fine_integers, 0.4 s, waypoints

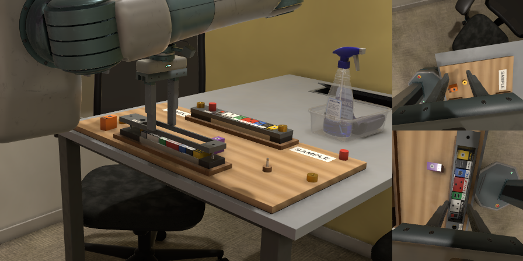R 451 112 90, 0 0 -100, -99 -11 0, 57. L 451 460 165, 0 0 -100, 99 11 0, 56. Camera -300 -988 497, 59 75 -30, 79 -61 2
45090,11200,8997,23413,-20905,6,5724,45067,45997,16502,-20914,-23407,0,5564

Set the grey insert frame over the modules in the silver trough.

45099,11152,8115,23420,-20901,9,4717,45077,45980,16494,-20909,-23397,-19,5564
